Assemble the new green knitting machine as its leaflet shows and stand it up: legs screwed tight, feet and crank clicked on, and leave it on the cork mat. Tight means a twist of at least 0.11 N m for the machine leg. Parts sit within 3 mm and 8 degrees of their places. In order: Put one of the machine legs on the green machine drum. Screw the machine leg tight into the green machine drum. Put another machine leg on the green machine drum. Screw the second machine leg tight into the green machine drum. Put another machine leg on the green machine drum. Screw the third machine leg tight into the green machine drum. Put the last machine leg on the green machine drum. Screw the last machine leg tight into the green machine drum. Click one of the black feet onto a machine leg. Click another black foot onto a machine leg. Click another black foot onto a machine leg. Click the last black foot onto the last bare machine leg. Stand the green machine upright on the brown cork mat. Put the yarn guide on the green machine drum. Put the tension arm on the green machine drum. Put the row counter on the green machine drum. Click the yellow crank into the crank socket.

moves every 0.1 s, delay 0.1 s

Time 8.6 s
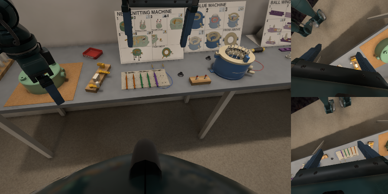C549 R506544329500600499400500499110e575500303 L429577324500600500429500570110e377548277 E500549

B514522500
B516524500
B517527500
B518529501
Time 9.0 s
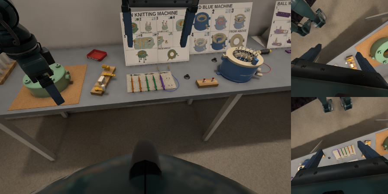C549 R506544329500600500400500499110e575500303 L429577324500600500429500570110e377548277 E500549

B519530501
B521532500
B522534500
B523536500
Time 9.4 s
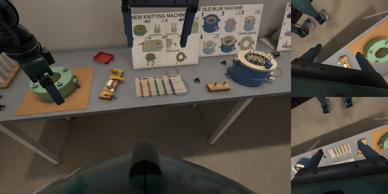C549 R506544329500600499400500499110e575500303 L429577324500600500429500570110e377548277 E500549

B524537500
B525538500
B526539501
B526540501
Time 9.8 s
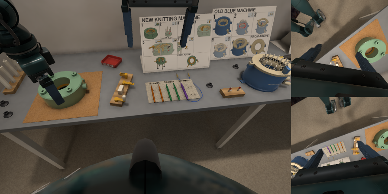C549 R506544329500600499400500499110e575500303 L429577324500600500429500570110e377548277 E500549

B526541500
B526541500
B526541500
B526540500
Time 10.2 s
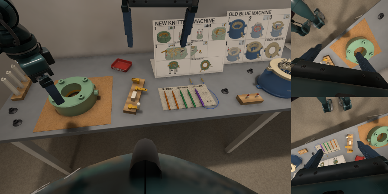C549 R506544329500600499400500499110e575500303 L429577324500600500429500570110e377548277 E500549

B526541500
B526540501
B526539501
B525538500
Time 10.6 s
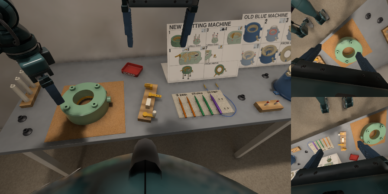C549 R506544329500600499400500499110e575500303 L429577324500600500429500570110e377548277 E500549

L501500500 B524537500
B523536500
B522535500
B521533500
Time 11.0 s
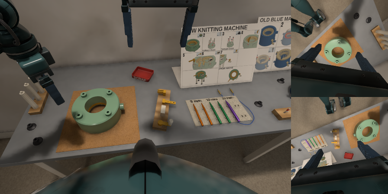C549 R506544329500600499400500499110e575500303 L429577324500600500429500570110e377548277 E500549

B520531500
B519529500
B517527500
B516525501
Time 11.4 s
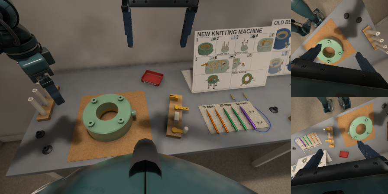C549 R506544329500600499400500499110e575500303 L429577324500600500429500570110e377548277 E500549

B514522501
B513519500
B511516500
B509514500
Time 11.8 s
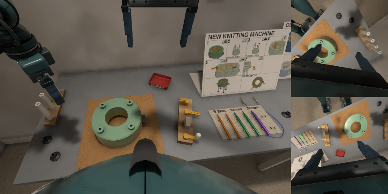C549 R506544329500600499400500499110e576500303 L429577324500600500429500570110e377548277 E500549

B507512500
B505509500
B504506500
hold
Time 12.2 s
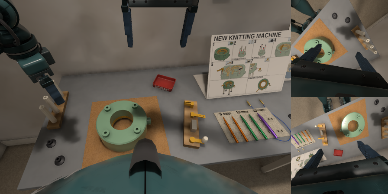C549 R506544329500600499400500499110e576500303 L429577324500600500429500570110e377548277 E500549

hold
hold
hold
hold
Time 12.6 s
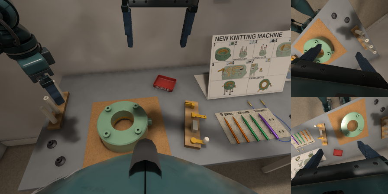C549 R506544329500600499400500499110e575500303 L429577324500600500429500570110e377548277 E500549

L487507504500488500485e493493490
L474514507500476500470e488493481
L467518509500470500500
L467518509500470501465
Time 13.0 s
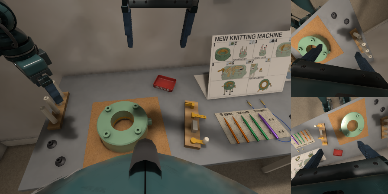C549 R506544329500600499400500499110e575500303 L424580325500600500418500557101e375547273 E500549

L467518509500470501500
L467517509500471501468
L467518509500471500500
L469519509501472500481
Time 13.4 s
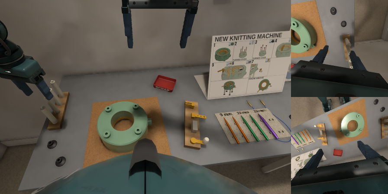C549 R506544329500600499400500499110e575500303 L410588329500600500401500517065e372548267 E500549

L477523506501478501500
L486524503500487501500
L494516501500494501500
L498505501
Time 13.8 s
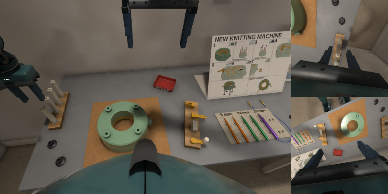C549 R506544329500600499400500499110e575500303 L400597332500600500401500485046e371549263 E500549

L500500500
hold
L500503500500500500494
L501516501
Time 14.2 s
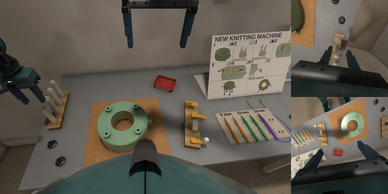C549 R506544329500600499400500499110e575500303 L399599332500600500401500483046e371549263 E500549

L501529503500499500496
L501532502
L501530501500499500500
L500526500
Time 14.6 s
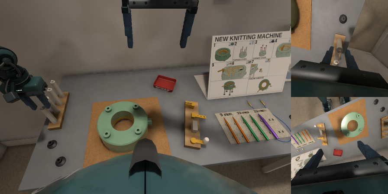C549 R506544329500600499400500499110e575500303 L400610333500600500402500482038e371552264 E500549

L500522500
L500513500
hold
hold
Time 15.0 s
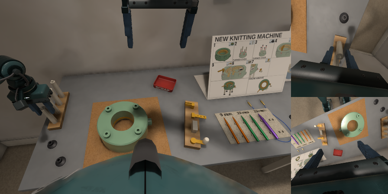C549 R506544329500600499400500499110e575500303 L400617333500600500402500481038e372555264 E500549

L500500500500500500475
hold
hold
hold
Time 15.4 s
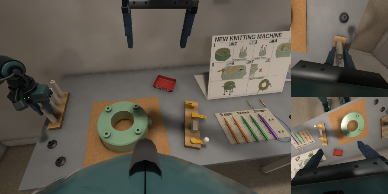C549 R506544329500600499400500499110e575500303 L400617333500600500402500482021e372555264 E500549

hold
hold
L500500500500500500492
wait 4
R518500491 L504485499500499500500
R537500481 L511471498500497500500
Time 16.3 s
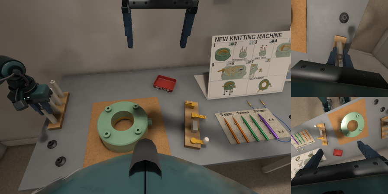C549 R507544328500600499400500499110e576500303 L400617333500600500402500481019e372555264 E500549

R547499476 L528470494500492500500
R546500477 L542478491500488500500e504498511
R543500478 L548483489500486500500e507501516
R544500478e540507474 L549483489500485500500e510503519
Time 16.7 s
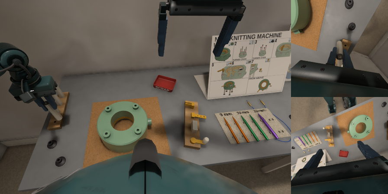C549 R525544319500600500400500499110e593502297 L413605330500600501405500469019e372553266 E500549

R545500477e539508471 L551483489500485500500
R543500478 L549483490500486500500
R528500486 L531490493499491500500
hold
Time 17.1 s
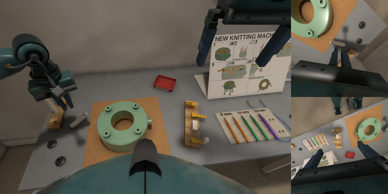C549 R543544310499600500400499500110e610506285 L433598326500600501413500450012e377554275 E500549

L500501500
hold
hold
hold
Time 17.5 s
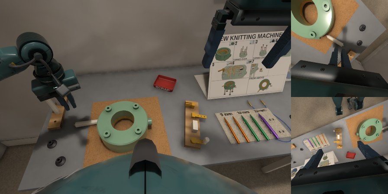C549 R544544309500600499400500499110e612507283 L434598326500600500414500449012e379555277 E500549

hold
L499510503500483500510
L498520506500465501518
L498526507500457501500
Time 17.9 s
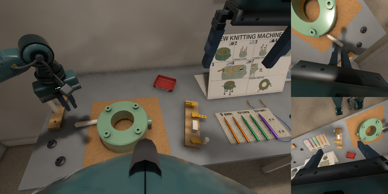C549 R544544309500600499400500499110e612507283 L434601327500600500424500435016e379555277 E500549

L498526507501458501518
L498526507501458501500
L498527507500459501508
L498528506500460500500
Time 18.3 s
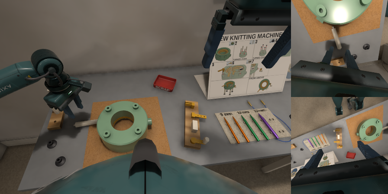C549 R544544310500600499400500499110e612507283 L433612330500600500476500403043e380561277 E500549

L499528505501463500500
L499526503501477501500
L500525501
L500516500500499500500
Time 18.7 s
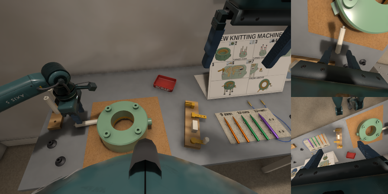C549 R544544310500600499400500499110e612507283 L433623332500600500518500402046e382566276 E500549

hold
hold
hold
L500509500500500500490
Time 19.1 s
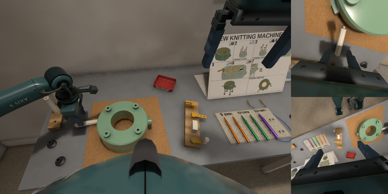C549 R544544310500600499400500499110e612507283 L433626332500600500518500402046e383568276 E500549

L499517500
L499519499
L500515500
L500514500
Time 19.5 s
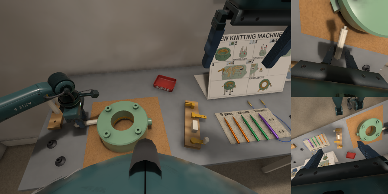C549 R544544309500600499400500499110e612507283 L432632332500600500518500402036e383569276 E500549

L501513500
L500507500
L500502500
hold
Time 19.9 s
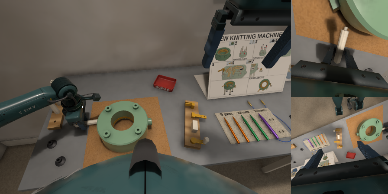C549 R544544309500600499400500499110e612507283 L432636332500600500518500402036e384571275 E500549

L500500500500500500475
hold
hold
hold
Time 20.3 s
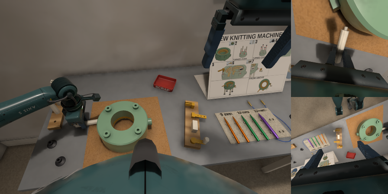C549 R544544309500600499400500499110e612507283 L432637332500600500518500402021e384571275 E500549

hold
hold
R484507510500499509486 L500484500
R468513520500499519472 L500467501500500499500e493485502
R461515524501499523500 L501457501500500496500
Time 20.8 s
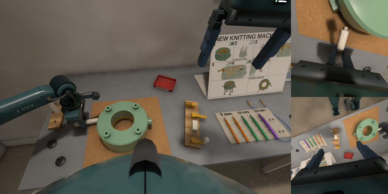C549 R540546312491600499400491499099e612508284 L432632332500600500518500402021e384570276 E500549

R460515524501499523474 L502454500499501493500
R460514524501498523500e498519511 L503450500500503490500
R460514525501498523478 L503448501500503488500
R461514525502499523500 L507451501500503487500
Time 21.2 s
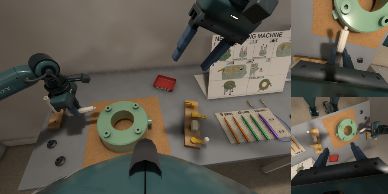C549 R523552322460591499409460497065e611516289 L433611332511599500515499401021e380563275 E500549

R461513524502499523482 L511454501500503488500
R461514523501499523500 L519459501500503488500
R463515520501500521500 L526465502501503487500
R468517514501500513500e491518511 L535473502501503487500
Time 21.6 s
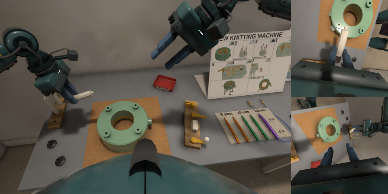C549 R505559332430572499428430495042e608530296 L441591332531595500510497401021e378557275 E500549

R474518506501500505500e488507511 L542478502501503488500
R485511502 L548484502501503488500
R495505500 L553486502501502487500
L555488502501502487500
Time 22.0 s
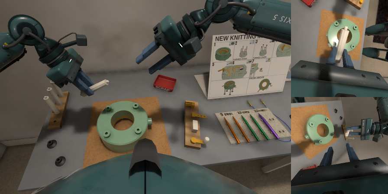C549 R498563334427569500431428495042e604532299 L458584333545589500506497400021e383559281 E500549

L554488502502502488500
L555488503502502488500
L551488502502502488500
L532493501502501492500
